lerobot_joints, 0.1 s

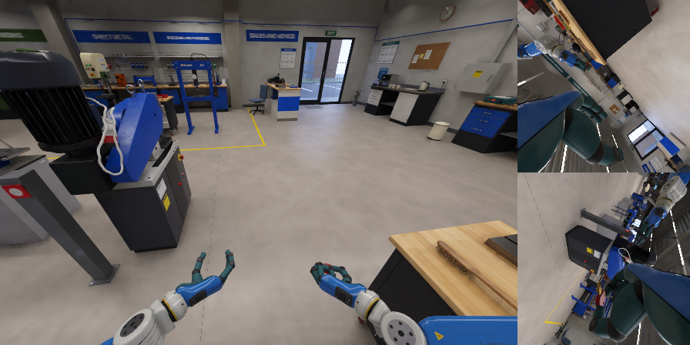R joints 39 84 -93 136 -59 -47 45, 452 -218 949, 93 -16 -34, 17 98 0, 11, tips 17 27 107, 18 64 108, 6 44 67. L joints -13 50 -31 135 -30 -11 -24, 452 132 990, 100 0 -9, 0 100 0, 59, tips 15 -10 125, 21 -84 126, 4 -84 125. Torso joints 676. Base. Head 0 32. Camera 142 -1 1488, 85 0 -53, 0 -100 0
{"right_j1.pos": 39.1, "right_j2.pos": 84.1, "right_j3.pos": -93.4, "right_j4.pos": 136.1, "right_j5.pos": -59.0, "right_j6.pos": -46.7, "right_j7.pos": 45.2, "right_grip.pos": 12, "right_thumb_x.pos": 17.0, "right_thumb_y.pos": 27.5, "right_thumb_z.pos": 106.9, "right_index_x.pos": 17.5, "right_index_y.pos": 64.0, "right_index_z.pos": 108.1, "right_middle_x.pos": 6.2, "right_middle_y.pos": 43.7, "right_middle_z.pos": 67.3, "left_j1.pos": -13.2, "left_j2.pos": 50.4, "left_j3.pos": -31.2, "left_j4.pos": 134.6, "left_j5.pos": -30.2, "left_j6.pos": -11.3, "left_j7.pos": -24.3, "left_grip.pos": 62, "left_thumb_x.pos": 15.3, "left_thumb_y.pos": -9.8, "left_thumb_z.pos": 124.7, "left_index_x.pos": 21.0, "left_index_y.pos": -84.0, "left_index_z.pos": 125.5, "left_middle_x.pos": 4.2, "left_middle_y.pos": -84.2, "left_middle_z.pos": 125.2, "t1.pos": 676.1, "forward.pos": 0.0, "left.pos": 0.0, "turn_left.pos": 0.0, "pan.pos": 0.0, "tilt.pos": 32.1}

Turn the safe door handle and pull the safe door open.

{"right_j1.pos": 39.1, "right_j2.pos": 84.2, "right_j3.pos": -93.4, "right_j4.pos": 136.2, "right_j5.pos": -59.1, "right_j6.pos": -46.8, "right_j7.pos": 45.2, "right_grip.pos": 9, "right_thumb_x.pos": 16.5, "right_thumb_y.pos": 28.8, "right_thumb_z.pos": 105.9, "right_index_x.pos": 18.7, "right_index_y.pos": 60.2, "right_index_z.pos": 107.1, "right_middle_x.pos": 6.2, "right_middle_y.pos": 43.7, "right_middle_z.pos": 67.2, "left_j1.pos": -13.3, "left_j2.pos": 50.4, "left_j3.pos": -31.2, "left_j4.pos": 134.7, "left_j5.pos": -30.3, "left_j6.pos": -11.3, "left_j7.pos": -24.3, "left_grip.pos": 62, "left_thumb_x.pos": 15.3, "left_thumb_y.pos": -9.5, "left_thumb_z.pos": 124.7, "left_index_x.pos": 21.0, "left_index_y.pos": -84.3, "left_index_z.pos": 125.6, "left_middle_x.pos": 4.2, "left_middle_y.pos": -83.9, "left_middle_z.pos": 125.4, "t1.pos": 676.1, "forward.pos": 65.6, "left.pos": -0.7, "turn_left.pos": 0.1, "pan.pos": 0.0, "tilt.pos": 32.1}
